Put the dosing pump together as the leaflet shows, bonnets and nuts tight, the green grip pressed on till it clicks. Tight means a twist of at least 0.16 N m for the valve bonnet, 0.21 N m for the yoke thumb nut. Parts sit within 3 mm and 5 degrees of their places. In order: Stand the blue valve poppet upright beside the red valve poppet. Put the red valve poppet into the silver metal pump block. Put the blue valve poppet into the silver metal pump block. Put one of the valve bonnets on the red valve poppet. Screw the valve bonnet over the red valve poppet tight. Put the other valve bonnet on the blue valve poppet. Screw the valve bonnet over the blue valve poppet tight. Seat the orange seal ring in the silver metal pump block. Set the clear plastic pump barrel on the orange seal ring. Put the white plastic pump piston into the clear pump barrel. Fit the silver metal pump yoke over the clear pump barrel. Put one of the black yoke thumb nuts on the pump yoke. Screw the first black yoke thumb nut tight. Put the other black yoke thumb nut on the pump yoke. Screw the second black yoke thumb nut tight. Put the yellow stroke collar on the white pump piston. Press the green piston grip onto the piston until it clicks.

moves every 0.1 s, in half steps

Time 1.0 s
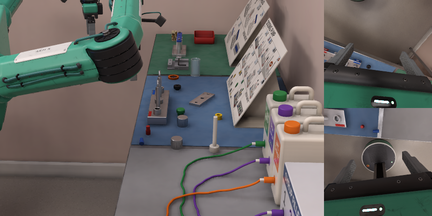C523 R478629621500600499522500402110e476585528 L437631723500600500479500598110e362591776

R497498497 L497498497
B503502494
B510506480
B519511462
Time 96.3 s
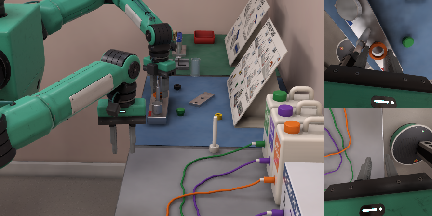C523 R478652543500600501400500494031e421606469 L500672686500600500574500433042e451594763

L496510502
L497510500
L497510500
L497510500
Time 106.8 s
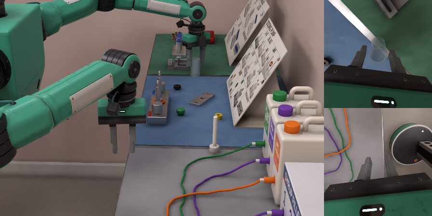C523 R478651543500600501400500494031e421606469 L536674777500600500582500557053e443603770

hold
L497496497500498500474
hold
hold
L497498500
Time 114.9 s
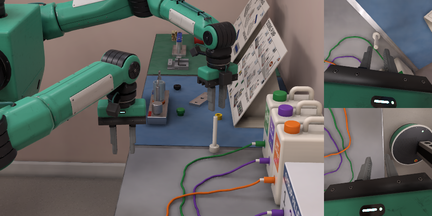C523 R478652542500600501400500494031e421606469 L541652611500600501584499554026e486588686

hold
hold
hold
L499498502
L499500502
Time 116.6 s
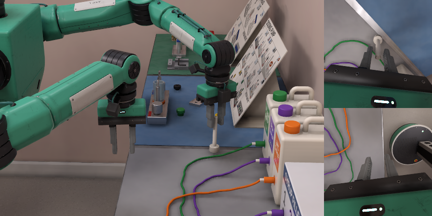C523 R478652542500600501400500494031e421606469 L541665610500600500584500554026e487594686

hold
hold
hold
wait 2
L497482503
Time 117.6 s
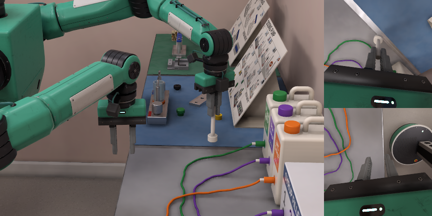C523 R478652542500600501400500494031e421606469 L539655614500600500584500554011e486588691

L449440596e478456601
L443444606e469456609
L441444609e462462609
L440444606e456470606
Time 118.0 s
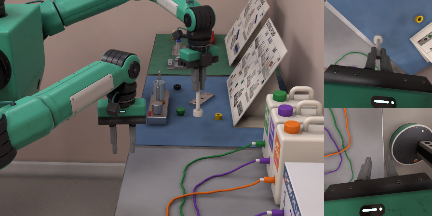C523 R478652543500600501400500494031e421606469 L528643634501600500584499554011e479578714

L440444606e450474604
L442442608e444478602
L441444609e440484598
L441448609e435490597
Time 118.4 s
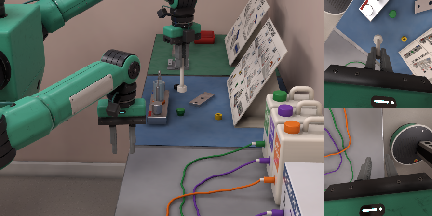C523 R478652542500600501400500494031e421606469 L516632656501600500584499554011e467573736

L439456611e431500596
L438472612e426512595
L439490611e425522591
L451518587e441530571
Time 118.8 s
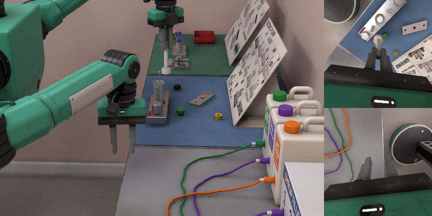C523 R478652543500600501400500494031e421606469 L504626679501600500584499554011e451575756

L466540560e462530546
L483546530
L494534511
L496518502
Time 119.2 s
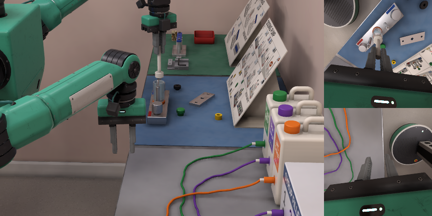C523 R478652543500600501400500494031e421606469 L499634687500600500584500554011e445580763

hold
hold
hold
hold
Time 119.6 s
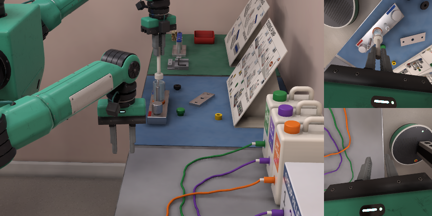C523 R478651543500600501400500494031e421606469 L499635687500600500584499554011e445580763

L498502499
L497506497
L496510499
L496510499
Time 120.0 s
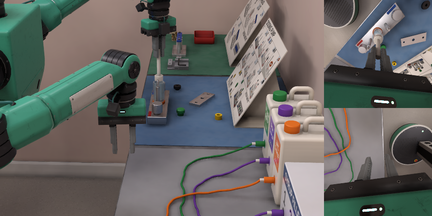C523 R478652543500600501400500494031e421606469 L499637686500600501584499554011e446580763

L497510500499500502500
L497508500
L497508500
L497508500
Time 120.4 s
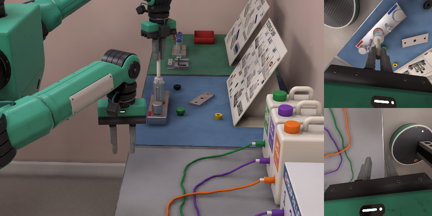C523 R478652543500600501400500494031e421606469 L499639686500600500584500554011e446582763

hold
hold
hold
L497508500
L497520500
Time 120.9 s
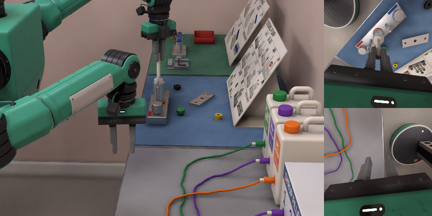C523 R478652543500600501400500494031e421606469 L499639686500600500584500554011e446582763

L499532502
L499538502
L497542500e508510496
L497542500
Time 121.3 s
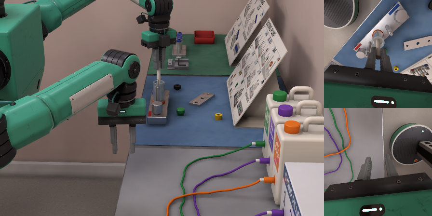C523 R478652543500600501400500494031e421606469 L499648686500600500584500554011e447585764

L496532499
L497520500
L497508500
hold
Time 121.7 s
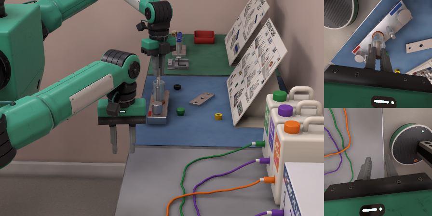C523 R478652543500600501400500494031e421606469 L499653686500600500584500554011e448587764

hold
L497498500500500500511
hold
hold
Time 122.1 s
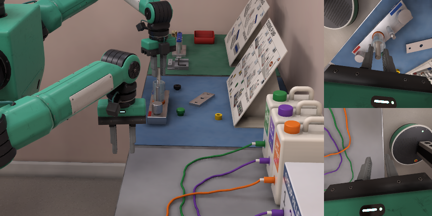C523 R478652543500600501400500494031e421606469 L499653686500600500584500554022e448587764

hold
L499496502
L499486502
L499470502
L506448505500502500500
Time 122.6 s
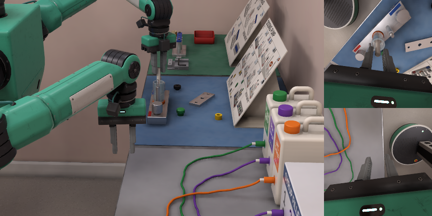C523 R478652543500600501400500494031e421606469 L499649686500600500584500554022e448586764

L521436512500510500511
L549452528500538500500e504486493
L575480544500566500519
L584522552500576500500
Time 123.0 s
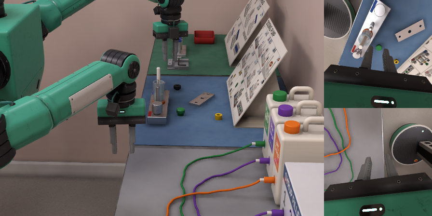C523 R478651542500600501400500494031e421606469 L509641692499600500595500531024e448584763

L583556551498572499524
L575582547498566499500e527538489
L568594543500558497506
L563598540501554498500
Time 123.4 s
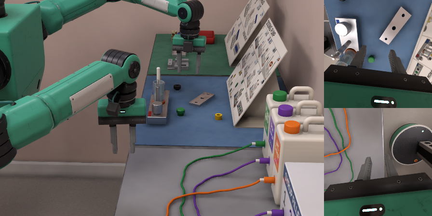C523 R478652543500600501400500494031e421606469 L527659703499600500598501479054e453592761

L560594537501552498504
L553584533500546497500e531536479
L542570527500538497500
L527548517500524497500
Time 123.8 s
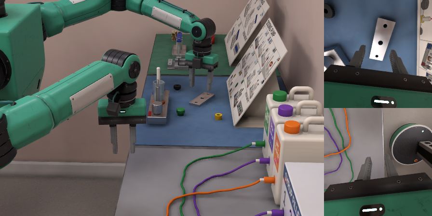C523 R478652543500600501400500494031e421606469 L537675709499600500587501450058e459599757

L514532509501512498500
L503514503
hold
hold
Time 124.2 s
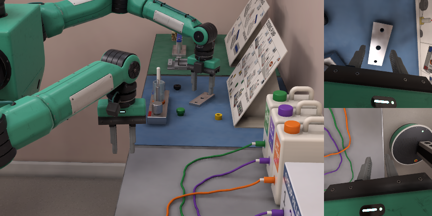C523 R478652543500600501400500494031e421606469 L539678710500600500585501448058e460602756

hold
L498506499498500499500
L498516499
L497526497
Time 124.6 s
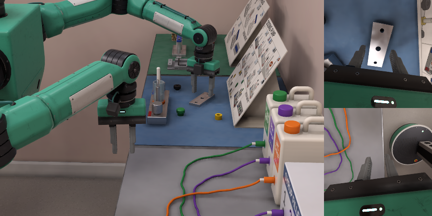C523 R478652543500600501400500494031e421606469 L539680709500600500585500448058e460603756

L498530496
L497526497
L497518500
L499508502
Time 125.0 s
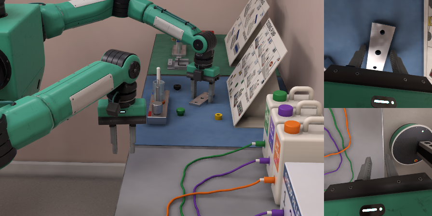C523 R478652543500600501400500494031e421606469 L538686709500600500585500448058e461605756

hold
hold
L497498500500500500474
hold
hold
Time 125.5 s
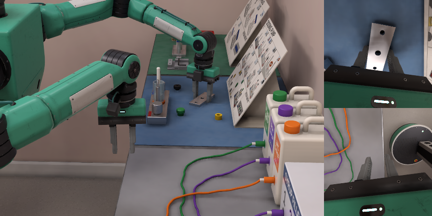C523 R478652543500600501400500494031e421606469 L539686709500600500585500448044e461605756

hold
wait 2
L497484500
L496470499
L488450490501494498500e497474500
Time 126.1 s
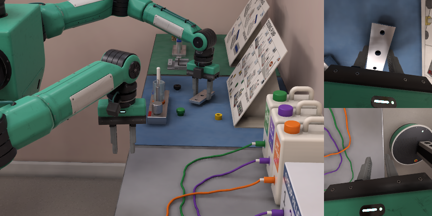C523 R478652543500600501400500494031e421606469 L538682709500600500585500448044e460604756

L474434478500488500500
L457420464500478500500
L443414456500472500500
L439412452500468500500e484458507
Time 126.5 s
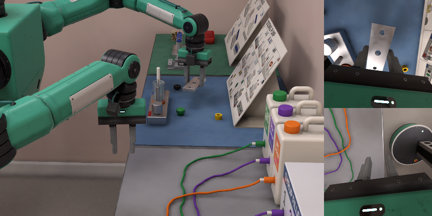C523 R478652543500600501400500494031e421606469 L529666701501600500593499463044e457597759

L437408450499468502500e485454503
L437408448499468502500
L438414449499468502500
L446424455502472501500
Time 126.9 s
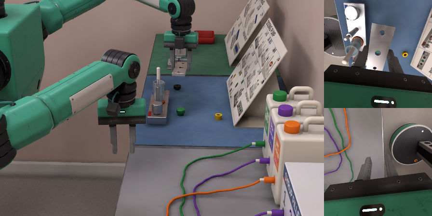C523 R478652543500600501400500494031e421606469 L518650692501600500598499482044e453589760

L456440466502476501500
L469468477499484502500
L480492486499492502500
L491502495500496500500
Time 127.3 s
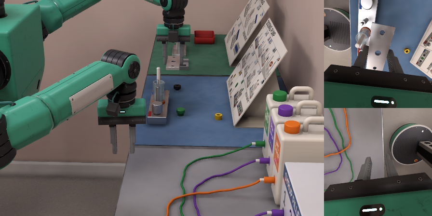C523 R478652543500600501400500494031e421606469 L511643686500600500600500495044e453585759

L496500499500498500500
hold
hold
L490498500e497492500
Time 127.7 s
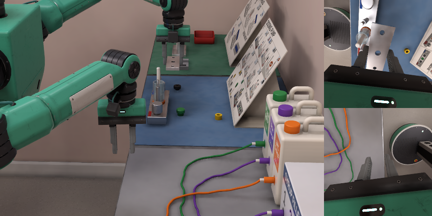C523 R478652543500600501400500494031e421606469 L511643686500600500600500496044e453585759

L479498501
L465496502
L455498501498500499500
L452498502
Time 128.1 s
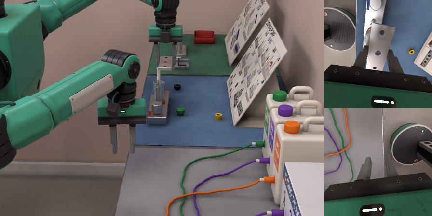C523 R478652543500600501400500494031e421606469 L504643686501600500600499496044e449585762

L457500501
L470504501499500502500
L484508500
L493506502
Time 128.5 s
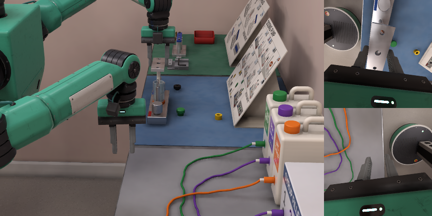C523 R478652543500600501400500494031e421606469 L499644686500600499600500496044e447586764

L496502502
hold
hold
hold
L500502500
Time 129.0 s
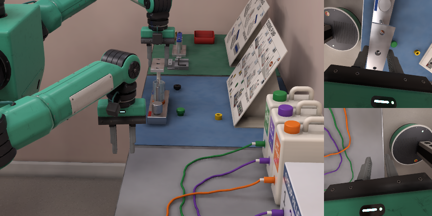C523 R478652543500600501400500494031e421606469 L499645686500600499600500496044e446586765

L500506500
L497510500
L497510500
L497508500
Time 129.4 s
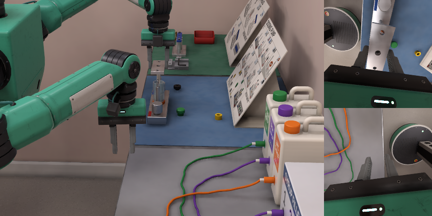C523 R478652543500600501400500494031e421606469 L499647686500600499600500496044e447587765

L497508500
L497508500
L497508500
L497508500
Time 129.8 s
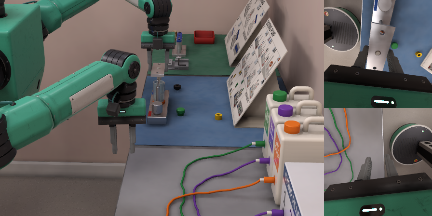C523 R478652543500600501400500494031e421606469 L499649686500600499600500496044e447588765

L497508500e504496495
L499508502
L497508500
L497510500
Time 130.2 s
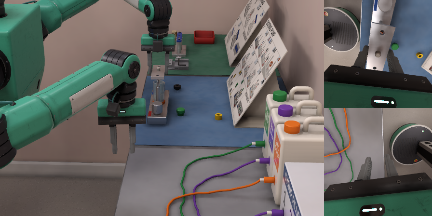C523 R478652543500600501400500494031e421606469 L499651686500600499600500496044e447588765

L497510500
L499508502
L497508500
L497510500
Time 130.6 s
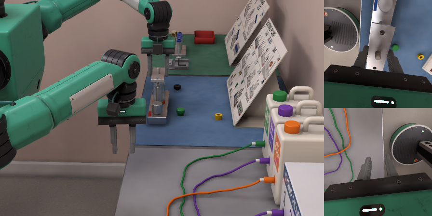C523 R478652543500600501400500494031e421606469 L499654686500600499600500496044e448589765

L497510500
L497508500
L497508500
L497508500
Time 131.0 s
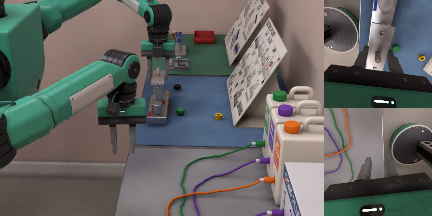C523 R478652543500600501400500494031e421606469 L499656686500600499600500496044e448590765

L497508500
L497512500
L497516500
L499498502
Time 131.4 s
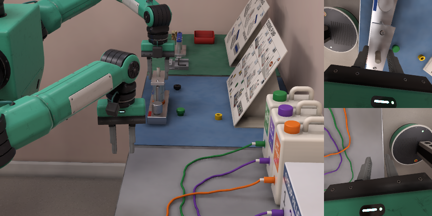C523 R478651543500600501400500494031e421606469 L499656686501600499600499496044e448590765

hold
hold
hold
L496496499
